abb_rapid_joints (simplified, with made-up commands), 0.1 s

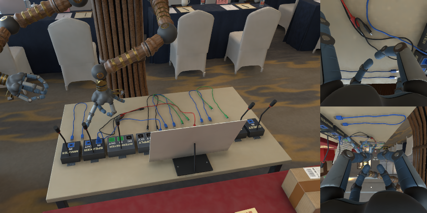R joints 88 73 -103 83 136 -84 -148, 536 -469 222, 0 87 -49, -71 34 62, 38, tips 0 -29 179, 28 0 178, 0 29 179, -29 0 179. L joints 4 77 -109 83 79 -70 -55, 606 -146 67, -1 0 -100, 74 68 0, 13, tips 0 17 161, 143 0 160, 0 -15 160, -143 0 160. Torso joints 384. Base. Camera 1773 -47 965, -79 15 -60, 19 98 0
T_ROB_R: MoveAbsJ [88.0,73.4,-102.7,83.2,135.8,-84.2,-147.9], v10, fine, tool0;
T_ROB_R: g_MoveTo 37.8;
T_ROB_R: Set_thumb [0.0,-28.8,179.1];
T_ROB_R: Set_index [28.4,-0.5,178.5];
T_ROB_R: Set_middle [-0.3,28.6,179.1];
T_ROB_R: Set_ring [-29.0,0.3,178.7];
T_ROB_L: MoveAbsJ [4.3,77.4,-108.9,83.1,79.1,-70.1,-54.5], v10, fine, tool0;
T_ROB_L: g_MoveTo 13.2;
T_ROB_L: Set_thumb [0.0,17.4,160.6];
T_ROB_L: Set_index [143.0,0.0,160.3];
T_ROB_L: Set_middle [0.4,-15.4,159.5];
T_ROB_L: Set_ring [-143.1,0.3,159.9];
Set_torso [383.8];
Set_base [0.0,0.0,0.0];

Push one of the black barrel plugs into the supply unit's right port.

T_ROB_R: MoveAbsJ [87.9,73.4,-102.7,83.1,135.8,-84.2,-148.1], v10, fine, tool0;
T_ROB_R: g_MoveTo 37.7;
T_ROB_R: Set_thumb [0.0,-28.7,179.5];
T_ROB_R: Set_index [28.0,-0.7,178.5];
T_ROB_R: Set_middle [-0.5,28.3,178.7];
T_ROB_R: Set_ring [-28.3,0.3,178.7];
T_ROB_L: MoveAbsJ [3.3,74.6,-110.2,79.9,77.3,-67.8,-55.3], v300, fine, tool0;
T_ROB_L: g_MoveTo 12.7;
T_ROB_L: Set_thumb [0.0,18.3,161.7];
T_ROB_L: Set_index [144.6,0.0,158.5];
T_ROB_L: Set_middle [-0.1,-16.3,160.3];
T_ROB_L: Set_ring [-144.5,0.3,159.3];
Set_torso [385.1];
